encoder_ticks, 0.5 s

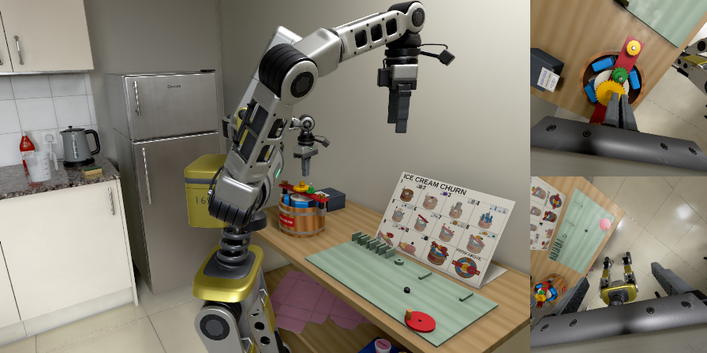R joints 158 11 -130 66 -25 106 -141, 391 -100 575, 0 0 -100, 0 -100 0, 110. L joints 78 132 -75 121 -80 90 -40, 151 527 261, 0 0 -100, -50 -86 0, 3. Torso joints 466. Base. Camera 256 -942 712, -18 94 -30, 98 18 -2
3841,2175,568,2795,1763,3253,444,110,2932,3549,1191,3422,1134,3077,1590,3,466,0,0,2048

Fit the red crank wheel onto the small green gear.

3841,2177,567,2803,1762,3247,445,110,2907,3399,1194,3569,1099,3034,1874,7,468,0,0,2048
